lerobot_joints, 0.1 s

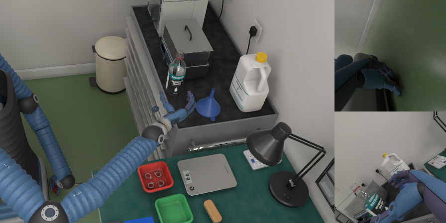R joints 84 59 -82 98 -120 -4 -69, 876 -224 974, 23 97 0, 97 -23 0, 100, tips 15 -16 141, 23 99 143, 6 99 142, -10 100 137. L joints 32 -1 -93 40 42 -84 159, 326 -13 24, -30 -9 -95, 20 -98 3, 33, tips 15 -19 144, 23 -66 142, 6 -68 143, -10 -61 138. Torso joints 236. Camera 411 -1234 2100, 27 61 -74, 95 -28 12
{"right_j1.pos": 83.9, "right_j2.pos": 59.0, "right_j3.pos": -81.9, "right_j4.pos": 97.9, "right_j5.pos": -119.5, "right_j6.pos": -3.7, "right_j7.pos": -68.8, "right_grip.pos": 86, "right_thumb_x.pos": 15.1, "right_thumb_y.pos": -16.2, "right_thumb_z.pos": 141.1, "right_index_x.pos": 23.4, "right_index_y.pos": 99.1, "right_index_z.pos": 142.5, "right_middle_x.pos": 6.0, "right_middle_y.pos": 99.4, "right_middle_z.pos": 142.1, "right_ring_x.pos": -10.5, "right_ring_y.pos": 100.0, "right_ring_z.pos": 137.4, "left_j1.pos": 32.3, "left_j2.pos": -1.4, "left_j3.pos": -92.6, "left_j4.pos": 40.1, "left_j5.pos": 41.9, "left_j6.pos": -83.7, "left_j7.pos": 159.2, "left_grip.pos": 29, "left_thumb_x.pos": 15.2, "left_thumb_y.pos": -18.8, "left_thumb_z.pos": 144.4, "left_index_x.pos": 23.1, "left_index_y.pos": -65.6, "left_index_z.pos": 142.2, "left_middle_x.pos": 5.7, "left_middle_y.pos": -68.4, "left_middle_z.pos": 143.1, "left_ring_x.pos": -10.3, "left_ring_y.pos": -61.3, "left_ring_z.pos": 137.5, "t1.pos": 235.7}

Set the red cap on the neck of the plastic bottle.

{"right_j1.pos": 84.1, "right_j2.pos": 59.0, "right_j3.pos": -81.9, "right_j4.pos": 98.0, "right_j5.pos": -119.5, "right_j6.pos": -3.6, "right_j7.pos": -68.8, "right_grip.pos": 86, "right_thumb_x.pos": 15.2, "right_thumb_y.pos": -15.8, "right_thumb_z.pos": 141.8, "right_index_x.pos": 23.4, "right_index_y.pos": 99.3, "right_index_z.pos": 142.5, "right_middle_x.pos": 6.0, "right_middle_y.pos": 99.6, "right_middle_z.pos": 142.1, "right_ring_x.pos": -10.5, "right_ring_y.pos": 100.2, "right_ring_z.pos": 137.4, "left_j1.pos": 33.9, "left_j2.pos": -0.5, "left_j3.pos": -94.3, "left_j4.pos": 41.1, "left_j5.pos": 43.2, "left_j6.pos": -83.8, "left_j7.pos": 158.1, "left_grip.pos": 16, "left_thumb_x.pos": 15.2, "left_thumb_y.pos": -22.5, "left_thumb_z.pos": 145.4, "left_index_x.pos": 23.0, "left_index_y.pos": -65.0, "left_index_z.pos": 142.1, "left_middle_x.pos": 5.7, "left_middle_y.pos": -64.9, "left_middle_z.pos": 142.0, "left_ring_x.pos": -10.3, "left_ring_y.pos": -61.2, "left_ring_z.pos": 137.5, "t1.pos": 235.0}
